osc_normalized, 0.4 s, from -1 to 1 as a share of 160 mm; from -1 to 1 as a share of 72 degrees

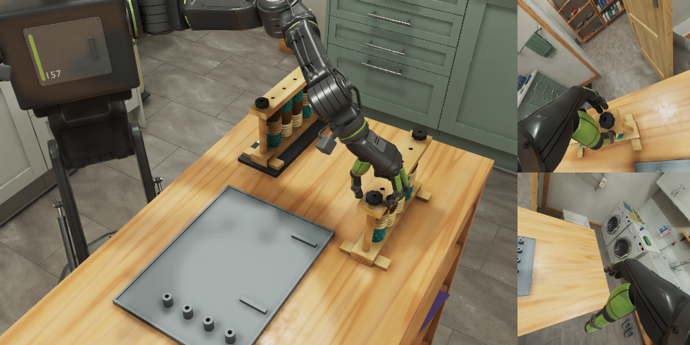R 580 -179 341, 0 0 -100, 100 0 0, 96, tips 15 -12 123, 21 106 124, 4 106 125, -13 107 122, -28 104 102. L 633 491 181, 1 0 -100, -63 -78 0, 43, tips 15 -18 124, 23 -76 125, 7 -75 125, -10 -40 65, -21 -38 58. Base. Camera 1302 27 938, -71 24 -66, 34 94 -2

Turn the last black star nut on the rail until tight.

[0.003, -0.005, -0.002, 0.000, 0.000, 0.000, -1.00, 0.000, 0.000, 0.000, 0.000, 0.000, 0.000, 0.000, 0.000, 0.000, 0.000, 0.000, 0.000, 0.000, 0.000, 0.000, 0.002, 0.001, 0.001, -0.003, -0.001, 0.449, 0.09, 0.000, 0.000, 0.000, 0.000, 0.000, 0.000, 0.000, 0.000, 0.000, 0.001, 0.002, 0.006, -0.003, -0.004, 0.012, 0.000, 0.000, 0.000]
